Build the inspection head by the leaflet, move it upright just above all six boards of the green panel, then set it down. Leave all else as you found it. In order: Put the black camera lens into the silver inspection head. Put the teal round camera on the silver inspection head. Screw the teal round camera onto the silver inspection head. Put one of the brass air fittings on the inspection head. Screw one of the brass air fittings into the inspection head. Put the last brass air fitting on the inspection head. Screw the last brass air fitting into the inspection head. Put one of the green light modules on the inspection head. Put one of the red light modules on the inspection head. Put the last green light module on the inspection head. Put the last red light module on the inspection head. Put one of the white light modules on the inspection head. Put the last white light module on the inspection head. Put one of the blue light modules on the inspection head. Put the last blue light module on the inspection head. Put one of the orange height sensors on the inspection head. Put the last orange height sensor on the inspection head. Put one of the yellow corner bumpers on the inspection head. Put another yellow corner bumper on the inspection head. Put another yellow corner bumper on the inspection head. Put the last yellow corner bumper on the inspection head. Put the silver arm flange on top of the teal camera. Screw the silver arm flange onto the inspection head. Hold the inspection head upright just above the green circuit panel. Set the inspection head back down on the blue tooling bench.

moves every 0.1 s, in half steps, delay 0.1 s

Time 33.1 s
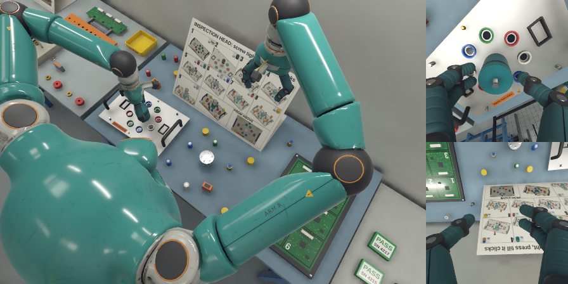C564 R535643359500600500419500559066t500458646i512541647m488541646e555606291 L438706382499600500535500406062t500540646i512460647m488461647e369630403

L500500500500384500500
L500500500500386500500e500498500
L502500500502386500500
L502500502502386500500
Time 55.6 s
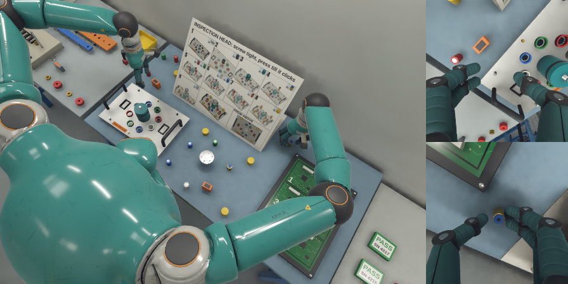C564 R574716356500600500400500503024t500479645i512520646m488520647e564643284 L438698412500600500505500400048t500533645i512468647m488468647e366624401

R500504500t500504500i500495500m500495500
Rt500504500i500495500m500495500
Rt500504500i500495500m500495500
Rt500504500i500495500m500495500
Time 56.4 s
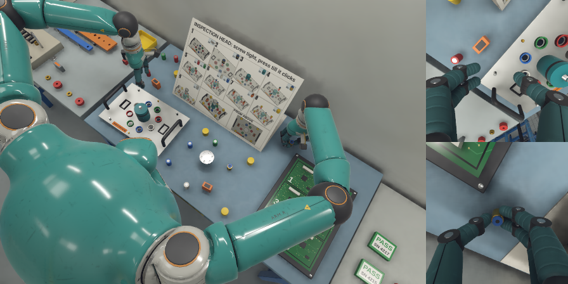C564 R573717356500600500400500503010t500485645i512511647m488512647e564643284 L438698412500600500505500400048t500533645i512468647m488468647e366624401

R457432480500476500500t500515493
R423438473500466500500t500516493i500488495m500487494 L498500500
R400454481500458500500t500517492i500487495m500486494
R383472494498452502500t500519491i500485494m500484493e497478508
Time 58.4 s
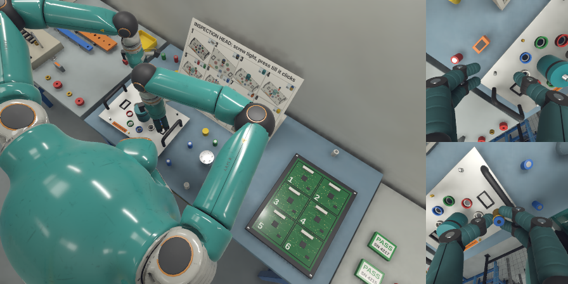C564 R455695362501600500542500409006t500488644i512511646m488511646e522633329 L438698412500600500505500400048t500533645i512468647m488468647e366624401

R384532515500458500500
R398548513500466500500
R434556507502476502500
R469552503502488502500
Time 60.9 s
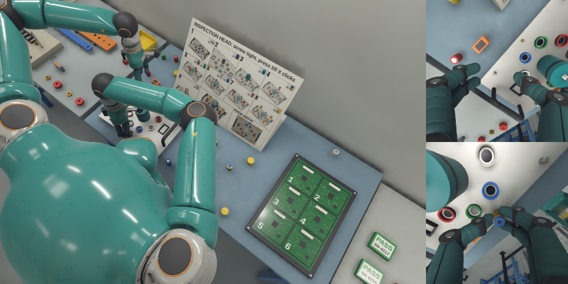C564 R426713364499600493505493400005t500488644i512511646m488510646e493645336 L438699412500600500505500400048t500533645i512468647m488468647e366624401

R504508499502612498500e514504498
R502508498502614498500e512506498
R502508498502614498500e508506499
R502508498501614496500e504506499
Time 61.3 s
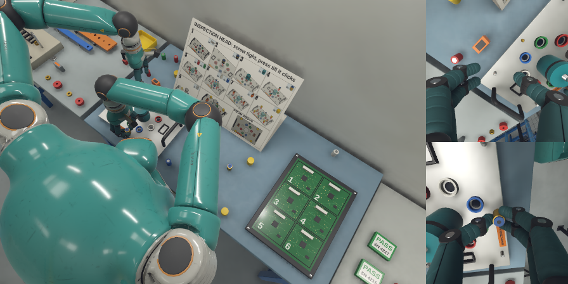C564 R426713364496600497429495430005t500488644i512510646m488510646e496645336 L438698412500600500505500400048t500533645i512468647m488468647e366624401

R502508498501614496500e500506498
R500508498501614496500e500506500
R500508498499614496500e496508499
R500508498499614496500e496510499
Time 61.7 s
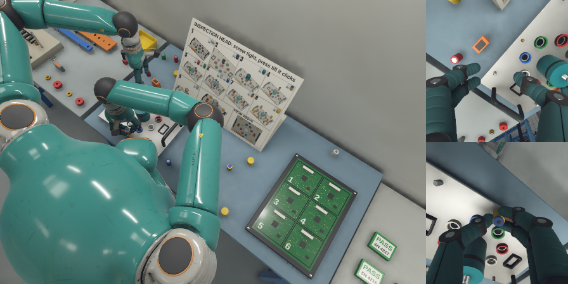C564 R426713364497600500400497507005t500487644i512510646m488510646e497645336 L438698412500600500505500400048t500533645i512468647m488468647e366624401

R500508498498612498500e496510499
R500508498498612500500e498512498
R498508498498614500500e498512498
R498508498500614498500
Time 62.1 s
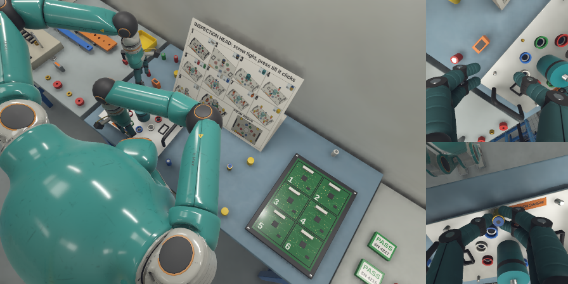C564 R426713363498600499439499579005t500487644i512510646m488510646e496647335 L438698412500600500505500400048t500533645i512468647m488468647e366624401

R498508498500614498500
R498508498498616500500
R498508500498614500500
R498508500498612500500e496512499
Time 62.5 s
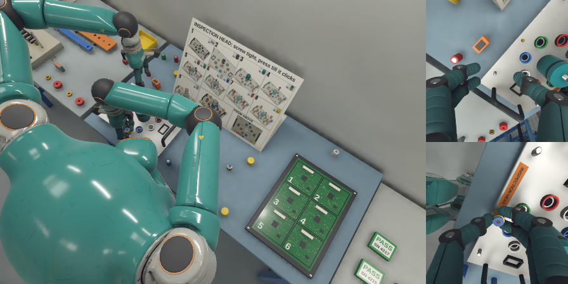C564 R426713363499600500520501598005t500487644i512510646m488510646e496649335 L438699412500600500505500400048t500533645i512468647m488468647e366624401

R498508500500614500500e496510499
R498508500498614500500t500515493i500487494m500487494e496514497
R498504502498612500500t500505498i500495498m500496498
R498502502498606500500t500499500i500501500m500501500
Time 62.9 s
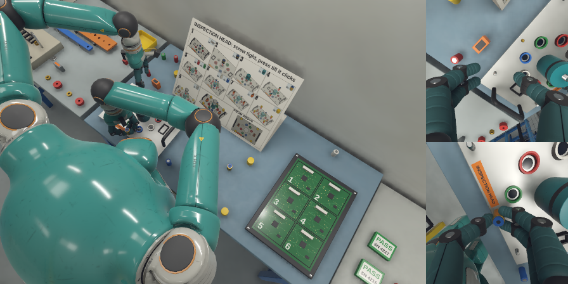C564 R426713363499600500586501551006t500487644i512510646m488510646e495651335 L438698412500600500505500400048t500533645i512468647m488468647e366624401

R500502500500568500500t500498500i500502500m500502500
Rt500497500i500503500m500502500
Rt500496500i500504500m500504500
Rt500495500i500506500m500507500
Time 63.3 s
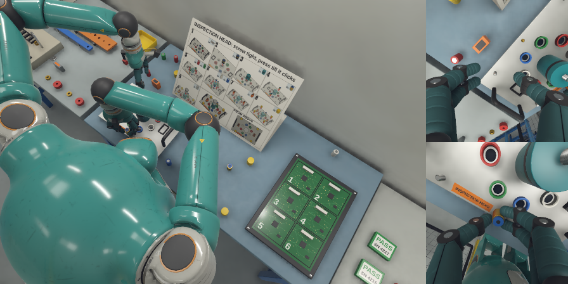C564 R426713364499600500600501502011t500484645i512513646m488512646e495654334 L438698412500600500505500400048t500533645i512468647m488468647e366624401

R498500500t500497500i500506500
R498498500500482500500i500503501
R500496502500438500500t500500501m500501501
R502494500500402498500
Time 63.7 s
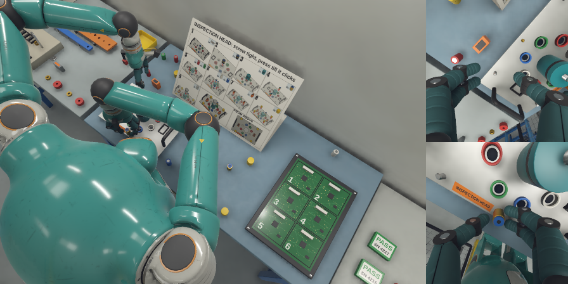C564 R425713364499600499600501508021t500480645i512519646m488519646e495654334 L438698412500600500505500400048t500533645i512468647m488468647e366624401

R502496500500388498500e501478504
R500498498500386500500
R502500498500386500500
R502500500500386500500
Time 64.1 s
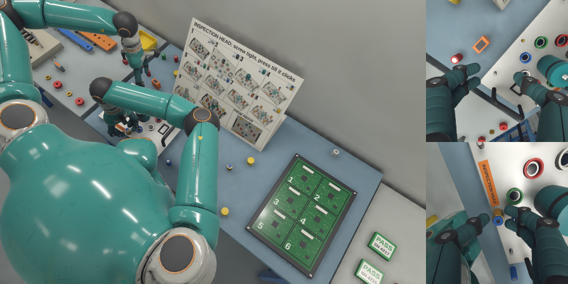C564 R425712363500600500564500576022t500480646i512519647m488519647e495650335 L438698412500600500505500400048t500533645i512468647m488468647e366624401

R502500500498384500500
R502500500498384500500e504486503
R504500501500386500500
R504500501500386500500
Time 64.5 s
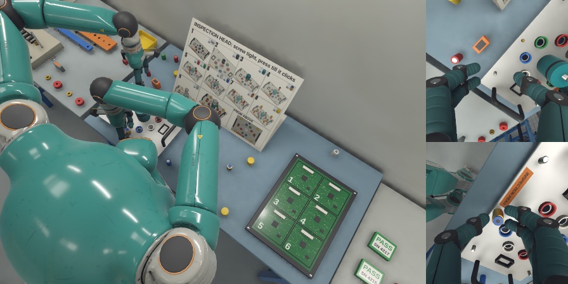C564 R426712363500600499484500599021t500480646i512519647m488519647e495648336 L438698412500600500505500400048t500533645i512468647m488468647e366624401

R502500500500384500500
R500502502498384500500
R500500502498386500500e498488500
R500500502500384500500
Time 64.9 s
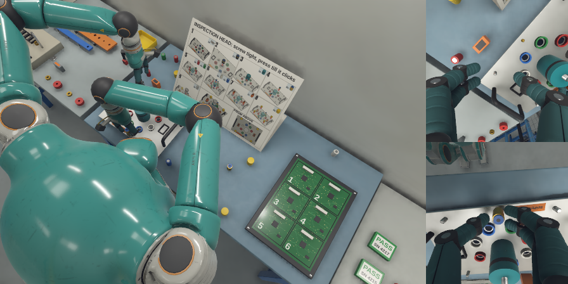C564 R427712364500600500414500552021t500480646i512519647m488519647e496646336 L438698412500600500505500400048t500533645i512468647m488468647e366624401

R502500502500384500500
R500502502500386500500
R500500502500386500500
R500500502500386500500e498490502
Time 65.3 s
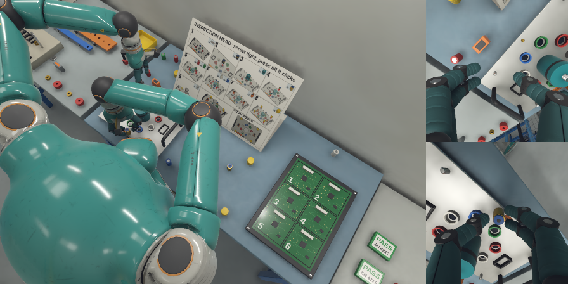C564 R426712364499600500405499468021t500480646i512519647m488519647e495645336 L438699412500600500505500400048t500533645i512468647m488468647e366624401

R498500502500384500500
R498500502500384500500
R498500502500384500500
R498500502500386500500
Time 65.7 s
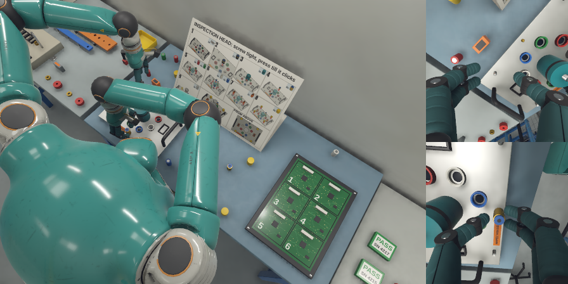C564 R426712365499600500463500407021t500480646i512519647m488519647e495643336 L438698412500600500505500400048t500533645i512468647m488468647e366624401

R498500500500386500500e496490501
R498500498500386500500t500506500i500494500m500494500
R498500498500384500500
R498500500500402500500t500506500i500494500m500494500
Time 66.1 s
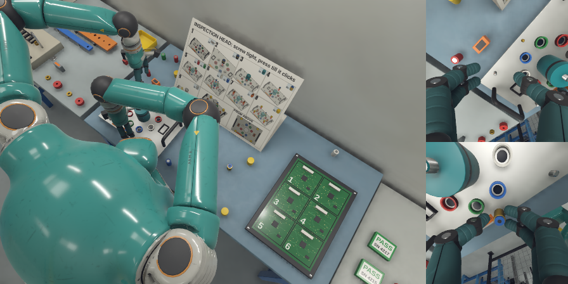C564 R426712365499600500546500411019t500482646i512518647m488518647e494642336 L438698412500600500505500400048t500533645i512468647m488468647e366624401

R498500500500448500500t500506500i500494500m500494500
R500500500500486500500t500501499i500494499m500499499
R500500500500498500500t500507497i500494497m500493497
Rt500515493i500489495m500488495
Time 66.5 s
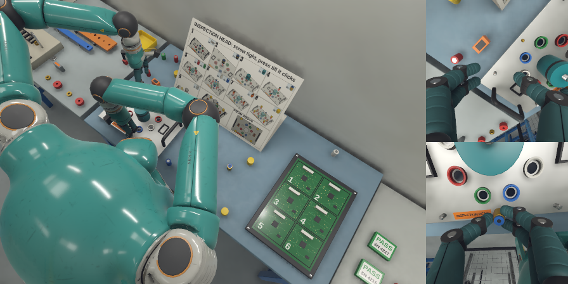C564 R425712364499600499580500440009t500486646i512512648m488513648e494642336 L438698412500600500505500400048t500533645i512468647m488468647e366624401

R500502502500518500500t500518491i500488494m500486494
R502506502500562500500t500517492
R502508502500598500500m500486494e500502500
R502506502500614500500t500518491i500486494m500484493
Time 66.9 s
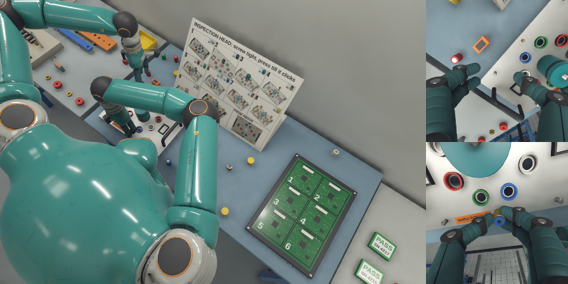C564 R425712364499600499567500425006t500488645i512511646m488512647e494643336 L438698412500600500505500400048t500533645i512468647m488468647e366624401

R502506500500616500500t500520490i500484493m500483493
R502506500500614500500t500522489i500482493m500481492
R502506500500616500500
R502506500500616500500e500504500
